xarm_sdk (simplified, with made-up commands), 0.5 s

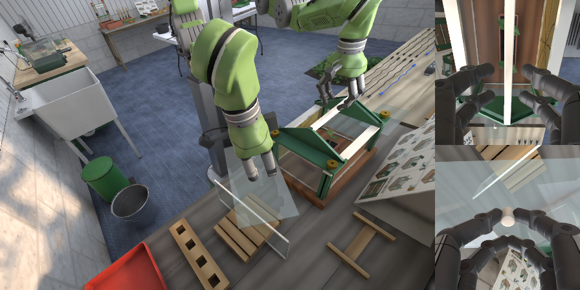R 554 -366 313, 9 15 -98, -85 53 0, 9, tips 18 -12 146, 18 14 146, -18 5 145, -18 -5 145. L 517 1 284, 0 1 -100, -100 1 0, 30, tips 18 23 146, 18 -23 146, -18 -23 146, -18 23 146. Base. Camera 753 -567 661, -64 36 -68, 61 78 -17
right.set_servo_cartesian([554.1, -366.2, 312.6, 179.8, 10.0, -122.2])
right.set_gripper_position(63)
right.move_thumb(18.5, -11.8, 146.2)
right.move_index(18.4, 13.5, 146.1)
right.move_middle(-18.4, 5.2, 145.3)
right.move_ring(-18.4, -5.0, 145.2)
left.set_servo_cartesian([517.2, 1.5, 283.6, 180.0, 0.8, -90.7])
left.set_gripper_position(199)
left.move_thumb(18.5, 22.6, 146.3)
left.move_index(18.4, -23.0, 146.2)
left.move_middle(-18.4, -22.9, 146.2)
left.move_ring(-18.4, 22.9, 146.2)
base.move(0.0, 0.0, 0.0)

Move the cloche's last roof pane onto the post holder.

right.set_servo_cartesian([509.1, -453.2, 216.6, 180.1, 5.2, -107.2])
right.set_gripper_position(0)
right.move_thumb(18.4, 3.9, 138.7)
right.move_index(18.4, -9.6, 134.9)
right.move_middle(-18.4, -16.0, 133.2)
right.move_ring(-18.4, 15.7, 133.5)
left.set_servo_cartesian([516.5, -2.9, 282.3, 179.8, 0.2, -90.1])
left.set_gripper_position(197)
left.move_index(18.4, -23.1, 146.1)
base.move(0.1, 0.1, 0.0)
